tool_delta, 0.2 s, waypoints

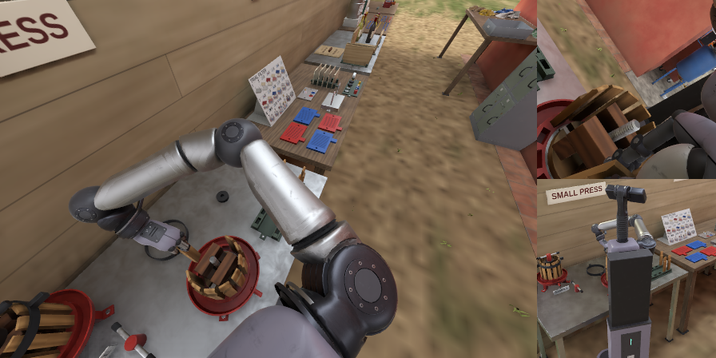R -226 470 152, 2 100 0, 95 -2 -31, 3, tips 12 29 105, 20 43 106, 5 47 105, -8 36 47. Base. Head -40 52. Camera 712, 0 79 61, 100 0 0

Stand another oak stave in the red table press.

R468501508500501466497t504515495i499495498m500496498r500500500 B500500500
